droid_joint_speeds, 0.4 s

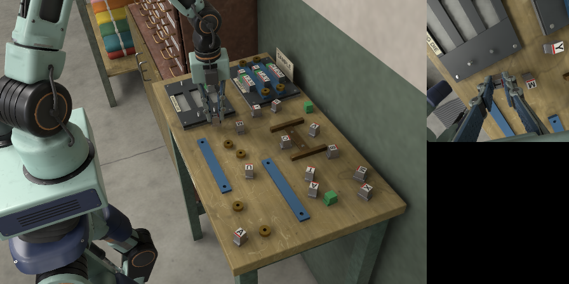R joints -40 32 -23 119 23 33 103, 423 143 916, 0 0 -100, 97 -23 0, 20. Torso joints 408. Base. Camera 182 -706 1622, 19 71 -68, 94 -34 -9

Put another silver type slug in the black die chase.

[0.00, -0.16, 0.04, -0.10, -0.24, 0.23, -0.33, 0.89, 0.000, 0.000, 0.000, 0.000]
